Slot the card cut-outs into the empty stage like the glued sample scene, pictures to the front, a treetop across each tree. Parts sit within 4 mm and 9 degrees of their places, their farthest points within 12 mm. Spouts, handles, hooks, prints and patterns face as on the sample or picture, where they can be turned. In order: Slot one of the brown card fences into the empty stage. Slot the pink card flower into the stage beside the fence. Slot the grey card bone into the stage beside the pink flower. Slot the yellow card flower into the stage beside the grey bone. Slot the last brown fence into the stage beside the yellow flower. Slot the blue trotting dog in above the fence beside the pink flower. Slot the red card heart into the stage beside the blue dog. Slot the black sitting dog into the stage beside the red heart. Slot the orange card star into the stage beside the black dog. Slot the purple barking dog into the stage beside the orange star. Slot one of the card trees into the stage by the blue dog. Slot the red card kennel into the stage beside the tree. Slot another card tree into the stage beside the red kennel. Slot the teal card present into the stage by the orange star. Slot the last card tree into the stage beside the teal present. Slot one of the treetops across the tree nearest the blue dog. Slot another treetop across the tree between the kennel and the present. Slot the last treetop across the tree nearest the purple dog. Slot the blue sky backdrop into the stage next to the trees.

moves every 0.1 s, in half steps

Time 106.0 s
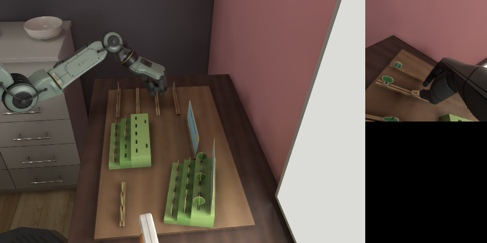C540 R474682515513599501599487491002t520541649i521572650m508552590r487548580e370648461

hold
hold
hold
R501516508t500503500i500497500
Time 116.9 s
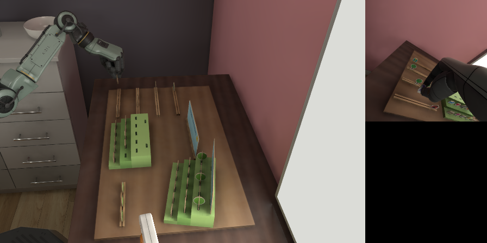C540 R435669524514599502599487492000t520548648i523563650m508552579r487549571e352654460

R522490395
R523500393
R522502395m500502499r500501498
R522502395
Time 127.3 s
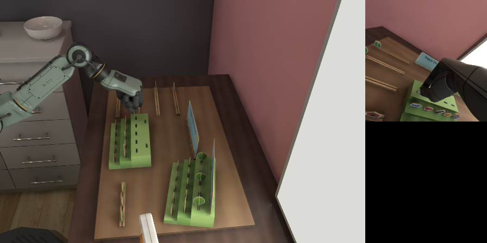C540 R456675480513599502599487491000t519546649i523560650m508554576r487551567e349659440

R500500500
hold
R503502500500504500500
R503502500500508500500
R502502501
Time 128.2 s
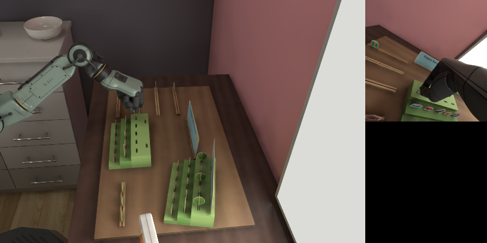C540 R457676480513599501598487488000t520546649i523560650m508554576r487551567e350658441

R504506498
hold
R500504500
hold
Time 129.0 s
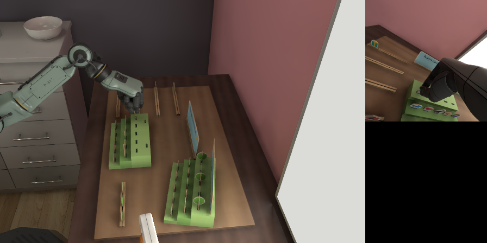C540 R457676479513599501598487488000t520546649i523560650m508554576r487551567e350658441

hold
hold
hold
R504504498
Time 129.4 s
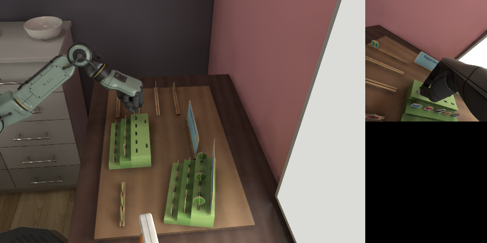C540 R457676480513599501598487488000t520546649i523560650m508554576r487551567e350658441

R505506497
R502504497
hold
hold
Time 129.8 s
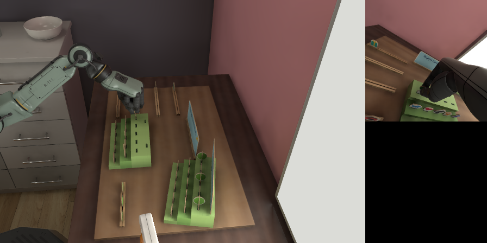C540 R457676479513599501598487488000t520546649i523560650m508554576r487551567e350658441

R497500500
R496496502
hold
hold
R500498500
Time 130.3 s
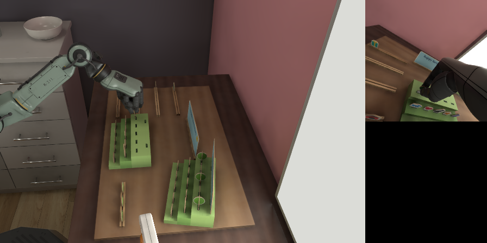C540 R456676479513599501598487488000t520546649i523560650m508554576r487551567e350658441

Rt504515495i500496497
hold
R502504501t505516495i501494497
R503506500t504512496i502490496
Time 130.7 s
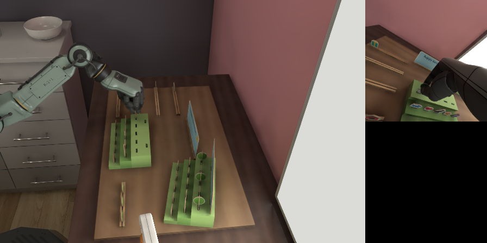C540 R457676479513599501598487488000t521550647i522565650m508554576r487551567e350658441

hold
R500502500
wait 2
R498498499t502510497i501488496
R498496499
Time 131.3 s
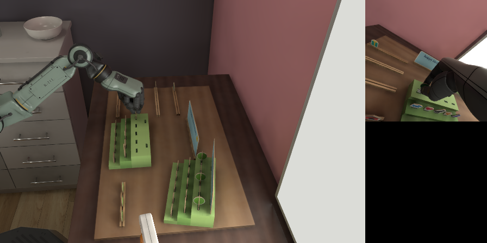C540 R457676479513599501598487488000t521550648i522565650m508554576r487551567e350658441

hold
hold
hold
R500498500500486500500
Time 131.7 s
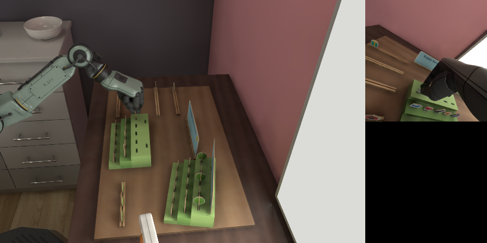C540 R457676479513599501599487489000t520549648i522565650m508554576r487551567e350658441

R500498500500474500500
R498500499501482498500
R498500499
hold
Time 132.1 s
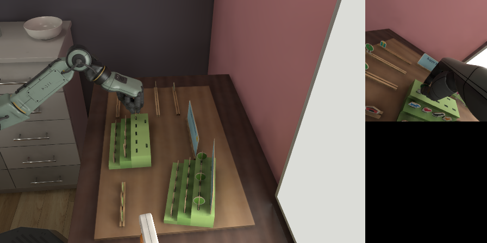C540 R457676479514599503599486500000t520549648i522565650m508554576r487551567e348659439

hold
hold
hold
R500500500500496500500
R499502502499492502500
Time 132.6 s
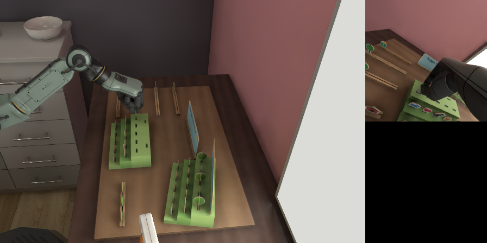C540 R457676479514599503599486501000t520549648i522565650m508554576r487551567e348659439

hold
R500500500
hold
hold
R502504497
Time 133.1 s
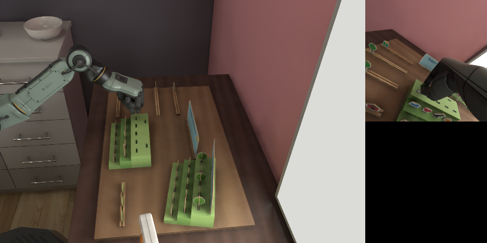C540 R456676479513599503599487503000t520549648i522565650m508554576r487551567e349659439

R505506497
R504506498
hold
Rt501510496
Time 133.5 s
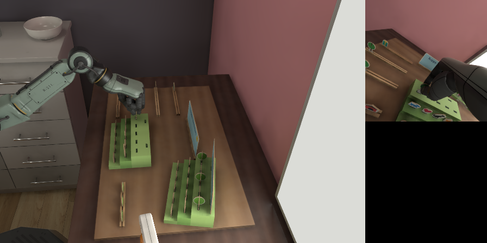C540 R457677479513599503599487503000t520549648i522565650m508554576r487551567e349659439

hold
hold
R497506500
R497512500
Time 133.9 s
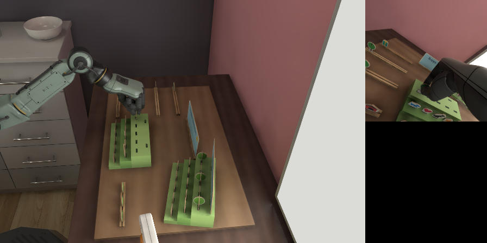C540 R457677479513599503599487503000t520549648i522565650m508554576r487551567e348659439

hold
R500502500
hold
hold
R500502500t501505498i501494498
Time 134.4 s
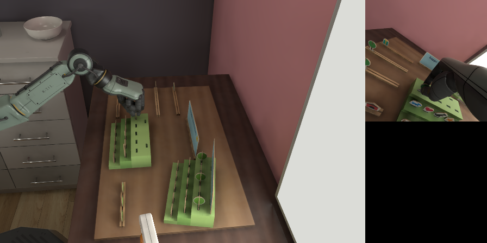C540 R457679479513599503599487503000t520549648i522565650m508554576r487551567e348659438

Rt499500500i500499500
Rt500499500i500501500
hold
Rt500499500i500501500
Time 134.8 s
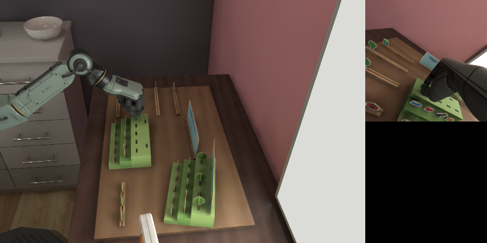C540 R457679479513599503599487503000t519548648i522566651m508554576r487551567e348659438

Ri500501500
Rt500495500i499506500m500500501r500500501
R500496500t500493500i499506499m500501504r500498506
R500484500m500498508r500497508
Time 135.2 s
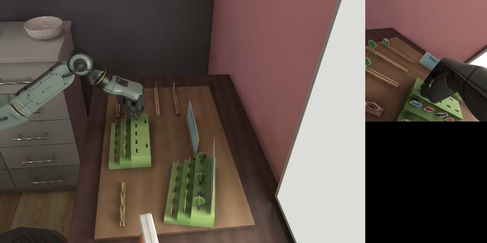C540 R457679479513599503599487503000t519544648i521570650m508554577r487551569e348659438

R499470502t500497501i500502500m500498510r500497508
R488456511500504500500m500499505r500499507
R475450526500506500500m500501504
R454464545500508500500m500500503
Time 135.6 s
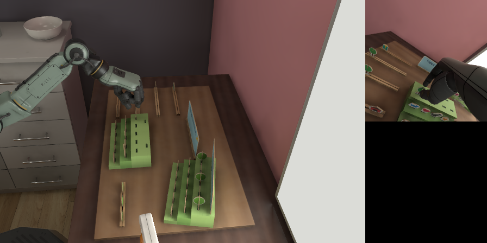C540 R454670482513599503599487501003t519541649i521572650m508553585r487548578e350658440

R437486560500508500500m500499504r500500501
R432508563500508500500m500500502r500500501
R437526557500508500500m500500501
R455546541500508503500m500500501
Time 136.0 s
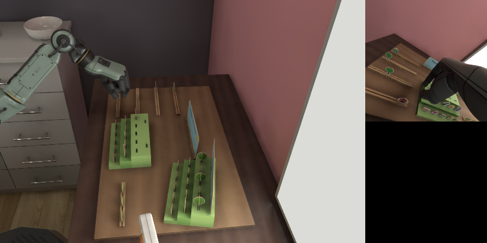C540 R440671495514599502599486494002t519541649i521572650m508553589r487548580e344659442

R476556524500506503500
R490548510
R498532503
R499514502
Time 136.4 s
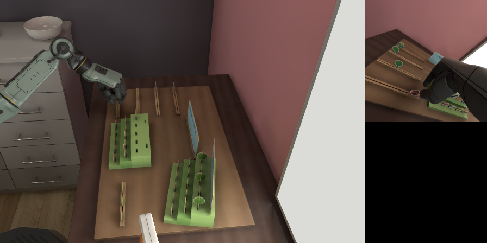C540 R437680498513599502599487492002t519541649i521572650m508552590r487548580e341660440

R498504499500502500500
R500500500
R500500500500500500500
R502504501t500502500i500498500
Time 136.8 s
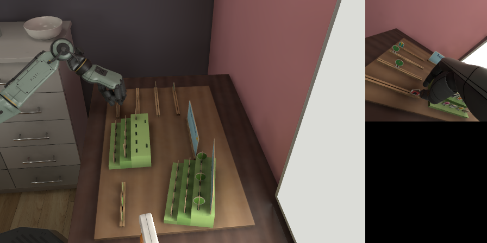C540 R437681498513599501599487491002t519541649i521572650m508552590r487548580e341660440

R501522508t500506500i500495500
R499540514
R498536512t500506500i501495500
R499520504t500505500i501495500
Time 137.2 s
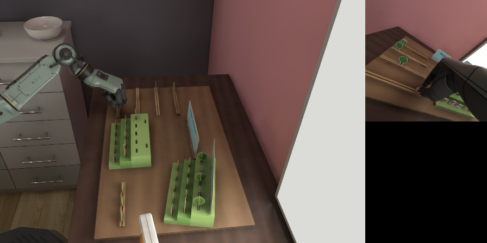C540 R437688500513599501599487491000t519546649i522567650m508552590r487548580e341660440

Rt500504500i501495500
Rt500504498i500496498m500500499
R500502500t501508496i501492496m500500497r500500497
Rt502513495i502488495m500499496r500500496
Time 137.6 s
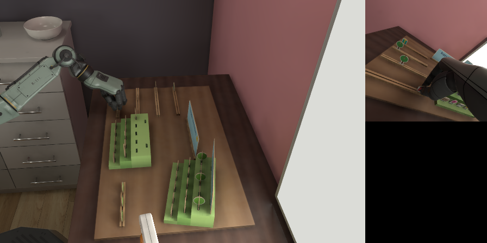C540 R437688500513599501599487491000t519548648i522565650m508552589r487548579e340660440

Rt502512496i502489496m500500496
R500496500m500500496r500500496
R500484500m500500496
R500468500m500500496r500500497
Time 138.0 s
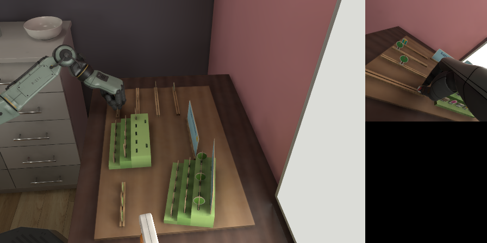C540 R437687500513599502599487491000t519549648i522565650m508552583r487548574e341660440

R501448498m500500496r500501497
R502432497
R509418489m500500496r500501497
R516414477
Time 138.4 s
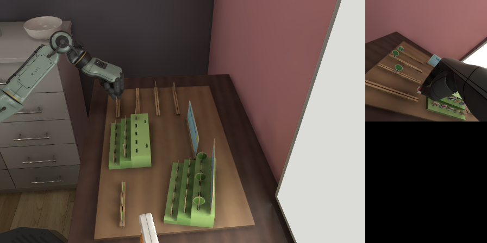C540 R437673499514599502599487491000t519549648i522565650m508552579r487549571e344659443

R532436454m500501497r500501497
R547464435
R554484423
R553496420500498500500m500501499r500502499
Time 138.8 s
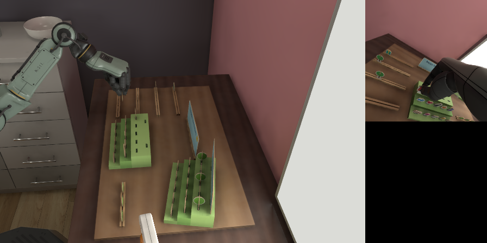C540 R446663486513599502599487491000t519549648i522565650m508553576r487550568e350658443

R553508420
R551520426
R535538449
R518552471
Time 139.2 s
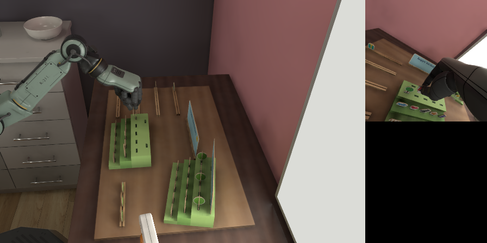C540 R457667471512599502599488492000t519549648i522565650m508554576r487552567e351658439

R507548488
R501534498
R499516502
hold
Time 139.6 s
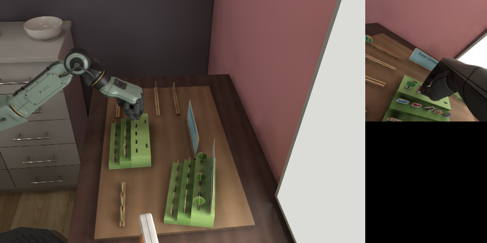C540 R458675469513599502599487492000t519549648i522565650m508554576r487552567e348659437

R500500500
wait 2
R501502498
R503502500
R503502500
